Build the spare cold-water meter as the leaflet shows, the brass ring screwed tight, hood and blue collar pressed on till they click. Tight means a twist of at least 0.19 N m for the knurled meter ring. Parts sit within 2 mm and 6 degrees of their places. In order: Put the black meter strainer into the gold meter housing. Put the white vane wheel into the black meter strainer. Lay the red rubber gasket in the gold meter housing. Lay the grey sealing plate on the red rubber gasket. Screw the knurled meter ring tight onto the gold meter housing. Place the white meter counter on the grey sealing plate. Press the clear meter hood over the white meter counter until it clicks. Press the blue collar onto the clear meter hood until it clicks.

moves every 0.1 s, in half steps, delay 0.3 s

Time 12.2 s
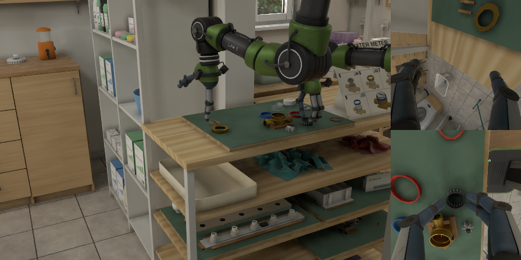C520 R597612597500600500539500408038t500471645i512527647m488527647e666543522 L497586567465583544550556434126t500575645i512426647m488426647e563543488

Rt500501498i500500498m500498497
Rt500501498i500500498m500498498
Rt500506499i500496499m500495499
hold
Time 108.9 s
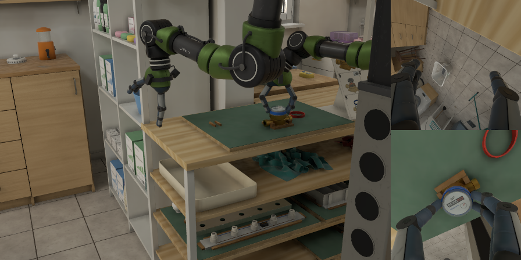C520 R570605598500600501600500497051t500467645i512535646m488535646e641544530 L460586554459583539559556442126t500575645i512426647m488426647e535543485

hold
R501492498
hold
hold
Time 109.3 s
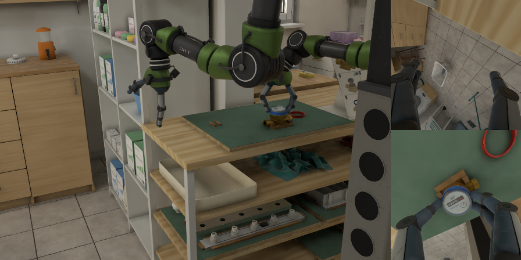C520 R570604598500600500600500498052t500466645i512535646m488535646e641544529 L460586555459583538559556442126t500575645i512426647m488426647e535543485

hold
hold
R501498498t500510498i500493499m500490499
R503502499t500502500i500499500m500498500
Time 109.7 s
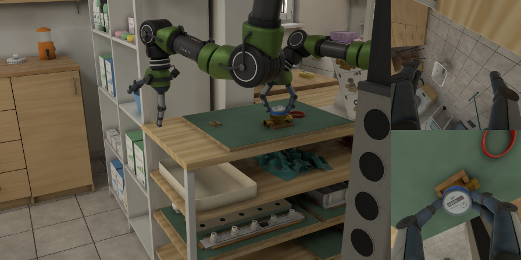C520 R570604598500600500600500498052t500467645i512535646m488535646e641544529 L460586554459583539559556442126t500575645i512426647m488426647e535543485

Rt500499500i500501500m500501500
Rt500497500i500502500m500502500
Rt500497500i500503500m500503500
Ri500503500
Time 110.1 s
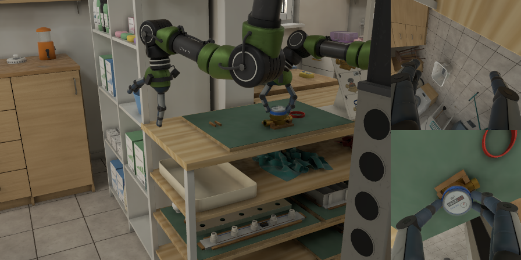C520 R570604598500600500600500498053t500466645i512536647m488536647e641544529 L460586555459583539559556442126t500575645i512426647m488426647e535543485

R501500498t500498500i500501500
Rt500498500m500501500
R501500498t500498500m500499500
Rm500499500
R503492499t500491500i500508500m500507500
R503478499500502500500t500488500i500512500m500512500
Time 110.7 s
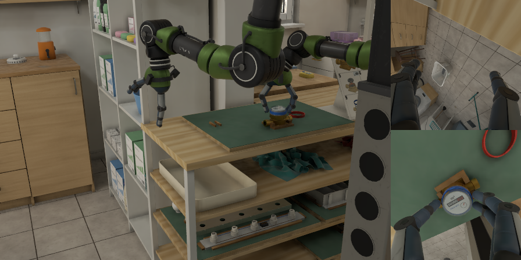C520 R570605598500600500600500498061t500461645i512539647m488539647e641544529 L460586554459583539559556442126t500575645i512426647m488426647e535543485

R503456499500504500500t500489500m500511500
R503436499500508500500i500506500
R506414496500508500500
R513396495500510500500
R532390493500510500500
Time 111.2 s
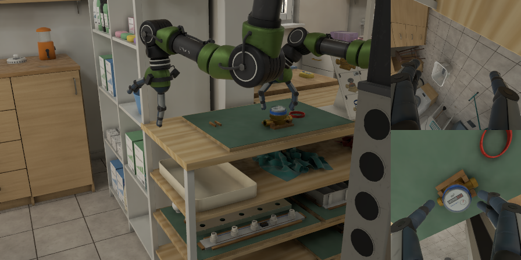C520 R570601598500600500600500496082t500450645i512549647m488549647e641544529 L460586554459583539559556442126t500575645i512426647m488426647e535543485

R558398489500510500500
R579422485498510499500
R594452481498510499500
R592478482498510499500
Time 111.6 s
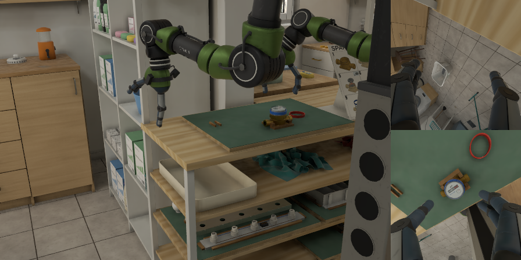C520 R573585598500600501600500491084t500449645i512550647m488550647e642544528 L460586554459583539559556442126t500575645i512426647m488426647e535543485

R582492484501510498500
R558498489
R534500493501504498500
R515500496
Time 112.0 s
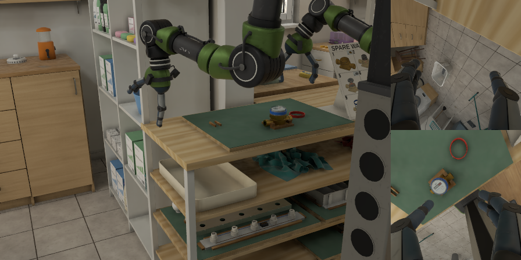C520 R587577595499600500599501485084t500449645i512550647m488550647e647544522 L460586554459583539559556442126t500575645i512426647m488426647e535543485

hold
hold
hold
hold
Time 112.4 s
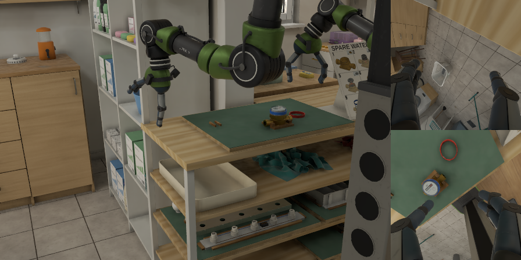C520 R592577594500600500599500483084t500449645i512550647m488550647e649543517 L460586554459583539559556442126t500575645i512426647m488426647e535543485

hold
hold
hold
hold
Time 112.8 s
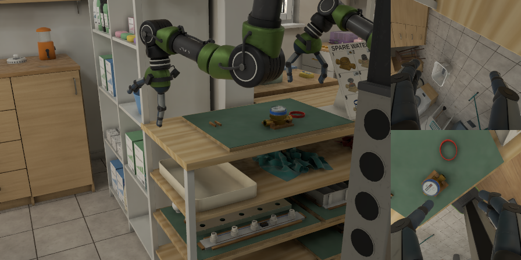C520 R592577594500600500599500483084t500449645i512550647m488550647e649543517 L460586554459583539559556442126t500575645i512426647m488426647e535543485

hold
hold
hold
hold
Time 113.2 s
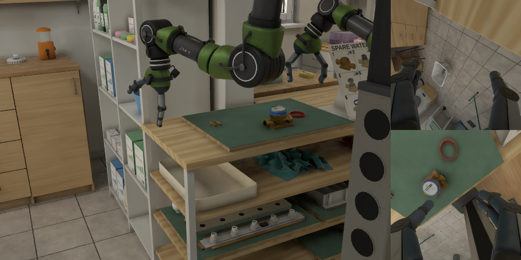C520 R592577594500600500599500483084t500449645i512550647m488550647e649543517 L460586554459583539559556442126t500575645i512426647m488426647e535543485

done
